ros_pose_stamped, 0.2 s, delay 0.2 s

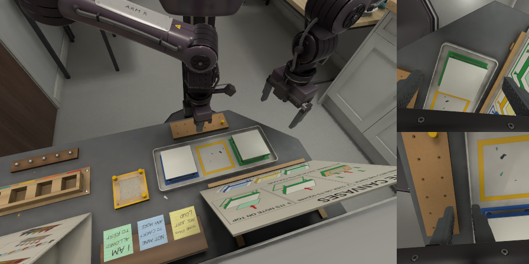R 385 -7 888, 0 0 -100, 97 25 0, 23. L 391 228 970, 0 0 -100, 87 50 0, 110. Base. Camera 772 -25 1415, -56 3 -83, 2 100 2
right_pose: {position: {x: 0.3849, y: -0.0074, z: 0.8877}, orientation: {x: 0.614, y: 0.790, z: -0.001, w: 0.000}}
right_gripper: {position: 0.0233}
left_pose: {position: {x: 0.3908, y: 0.2284, z: 0.9702}, orientation: {x: 0.501, y: 0.865, z: 0.001, w: 0.002}}
left_gripper: {position: 0.1100}
base: {forward: 0.0000, left: 0.0000, turn_left: 0.000}

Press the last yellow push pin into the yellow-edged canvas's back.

right_pose: {position: {x: 0.3367, y: 0.0688, z: 0.8682}, orientation: {x: 0.613, y: 0.790, z: 0.000, w: -0.001}}
left_pose: {position: {x: 0.3908, y: 0.2286, z: 0.9698}, orientation: {x: 0.502, y: 0.865, z: 0.000, w: 0.002}}
